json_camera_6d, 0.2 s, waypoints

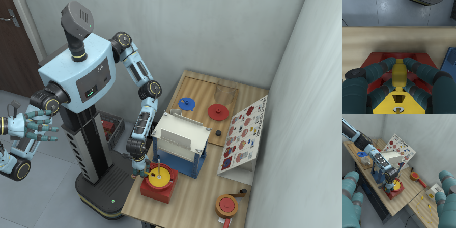R -422 39 1057, 84 0 54, 48 44 -76, 112, tips 19 -66 131, 19 66 131, -19 66 131, -19 -66 131. L -140 290 1519, 8 66 75, 32 -73 61, 6, tips 19 12 129, 19 -11 130, -19 -10 130, -19 11 130. Base. Camera 1480, 2 -62 -78
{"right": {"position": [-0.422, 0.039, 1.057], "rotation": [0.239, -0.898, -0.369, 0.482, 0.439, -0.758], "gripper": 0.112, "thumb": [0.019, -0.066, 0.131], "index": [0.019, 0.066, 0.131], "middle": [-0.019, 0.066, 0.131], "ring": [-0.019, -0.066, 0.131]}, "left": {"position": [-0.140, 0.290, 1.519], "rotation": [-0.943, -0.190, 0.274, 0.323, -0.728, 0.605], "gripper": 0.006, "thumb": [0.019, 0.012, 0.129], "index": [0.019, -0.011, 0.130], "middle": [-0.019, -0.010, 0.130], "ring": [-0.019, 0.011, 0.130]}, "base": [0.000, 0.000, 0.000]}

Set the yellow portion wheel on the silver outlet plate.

{"right": {"position": [-0.421, 0.039, 1.057], "rotation": [0.237, -0.896, -0.375, 0.486, 0.444, -0.753], "gripper": 0.112, "thumb": [0.019, -0.066, 0.131], "index": [0.019, 0.066, 0.131], "middle": [-0.019, 0.066, 0.131], "ring": [-0.019, -0.066, 0.131]}, "left": {"position": [-0.140, 0.291, 1.519], "rotation": [-0.942, -0.188, 0.277, 0.323, -0.725, 0.608], "gripper": 0.000, "thumb": [0.019, 0.002, 0.125], "index": [0.019, 0.006, 0.121], "middle": [-0.019, 0.010, 0.119], "ring": [-0.019, -0.009, 0.118]}, "base": [0.000, 0.001, 0.000]}
